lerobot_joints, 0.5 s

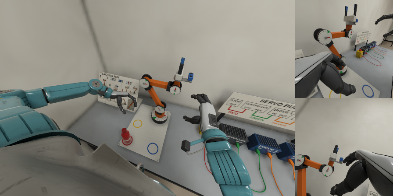R joints 13 11 -45 132 -20 -52 53, 420 31 411, 58 56 -59, 71 1 71, 81, tips 15 -1 124, 21 95 125, 4 95 125. L joints -19 76 0 104 127 -44 -17, 357 331 280, -19 -67 -72, -97 25 2, 66, tips 15 -6 125, 21 -87 125, 4 -87 125. Torso joints 494. Base. Head 32 44. Camera 91 43 735, 61 38 -70, 53 -85 0
{"right_j1.pos": 13.1, "right_j2.pos": 11.4, "right_j3.pos": -45.1, "right_j4.pos": 132.4, "right_j5.pos": -19.7, "right_j6.pos": -51.9, "right_j7.pos": 52.9, "right_grip.pos": 84, "right_thumb_x.pos": 14.9, "right_thumb_y.pos": -1.1, "right_thumb_z.pos": 124.4, "right_index_x.pos": 21.1, "right_index_y.pos": 94.5, "right_index_z.pos": 125.3, "right_middle_x.pos": 4.1, "right_middle_y.pos": 94.6, "right_middle_z.pos": 125.3, "left_j1.pos": -18.9, "left_j2.pos": 76.5, "left_j3.pos": 0.3, "left_j4.pos": 103.5, "left_j5.pos": 127.0, "left_j6.pos": -43.7, "left_j7.pos": -16.6, "left_grip.pos": 69, "left_thumb_x.pos": 15.1, "left_thumb_y.pos": -6.5, "left_thumb_z.pos": 124.5, "left_index_x.pos": 21.0, "left_index_y.pos": -87.2, "left_index_z.pos": 125.4, "left_middle_x.pos": 4.3, "left_middle_y.pos": -87.3, "left_middle_z.pos": 125.2, "t1.pos": 494.5, "forward.pos": 0.0, "left.pos": 0.0, "turn_left.pos": 0.0, "pan.pos": 31.9, "tilt.pos": 44.4}

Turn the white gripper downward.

{"right_j1.pos": 34.6, "right_j2.pos": 1.5, "right_j3.pos": -54.0, "right_j4.pos": 112.7, "right_j5.pos": -15.2, "right_j6.pos": -50.6, "right_j7.pos": 47.2, "right_grip.pos": 84, "right_thumb_x.pos": 15.0, "right_thumb_y.pos": -1.3, "right_thumb_z.pos": 124.3, "right_index_x.pos": 21.1, "right_index_y.pos": 94.4, "right_index_z.pos": 124.9, "right_middle_x.pos": 4.1, "right_middle_y.pos": 94.9, "right_middle_z.pos": 125.3, "left_j1.pos": 16.0, "left_j2.pos": 75.7, "left_j3.pos": -17.8, "left_j4.pos": 108.3, "left_j5.pos": 111.2, "left_j6.pos": -46.2, "left_j7.pos": 14.9, "left_grip.pos": 69, "left_thumb_x.pos": 15.2, "left_thumb_y.pos": -5.8, "left_thumb_z.pos": 124.5, "left_index_x.pos": 21.3, "left_index_y.pos": -86.5, "left_index_z.pos": 125.3, "left_middle_x.pos": 4.3, "left_middle_y.pos": -87.1, "left_middle_z.pos": 125.2, "t1.pos": 493.7, "forward.pos": 0.0, "left.pos": 0.0, "turn_left.pos": 0.0, "pan.pos": 31.9, "tilt.pos": 44.4}
